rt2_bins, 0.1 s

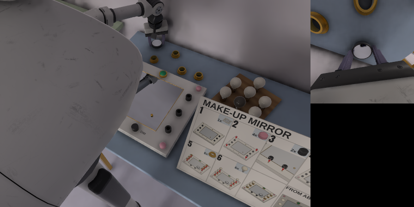R 827 182 24, 9 6 -99, -65 76 -1, 56. Base. Camera 96 -313 787, 44 33 -83, 53 -85 -6

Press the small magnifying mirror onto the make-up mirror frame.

0 128 128 138 128 128 128 147 128 128 128
